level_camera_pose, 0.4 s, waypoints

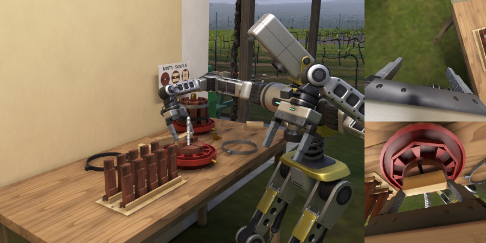R 4 473 1541, 37 88 -29, 60 1 80, 109. L 258 313 877, -40 90 -18, -42 0 91, 110. Base. Camera 598, 0 26 97, 100 1 0
R501618635537588471560501580109 L564578469460590482458500591110 B500500500

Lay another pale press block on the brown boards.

R492612641525595483555501584052
